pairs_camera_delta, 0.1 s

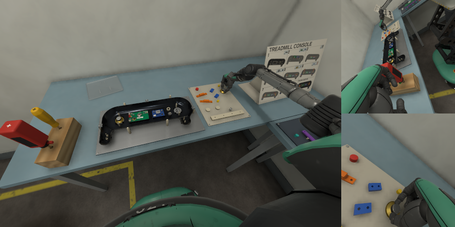R 332 -152 761, -3 62 79, -26 -76 59, 9, tips 15 28 124, 15 61 125, 6 43 72, -10 40 64, -21 39 57. L -528 98 280, -2 62 78, -87 38 -32, 16, tips 17 -25 107, 17 -68 108, 6 -43 74, -10 -41 66, -21 -39 59. Base. Head -15 47. Camera 515, 2 -62 -79

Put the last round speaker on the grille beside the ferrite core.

R: position x=+0 y=-1 z=+0 grip=-9 thumb thumb_x=+1 thumb_y=+12 thumb_z=-3 index index_x=+2 index_y=-10 index_z=-3 middle middle_x=+0 middle_y=+0 middle_z=-3 ring ring_x=+0 ring_y=+0 ring_z=-3 little little_x=+1 little_y=+1 little_z=-2 | L: position x=+0 y=+0 z=+0 grip=-1 thumb thumb_x=+0 thumb_y=+0 thumb_z=+0 index index_x=+0 index_y=+0 index_z=+0 middle middle_x=+0 middle_y=+0 middle_z=+0 ring ring_x=+0 ring_y=+0 ring_z=+0 little little_x=+0 little_y=+0 little_z=+0 | base forward=+0 left=+0 turn_left=+0.0
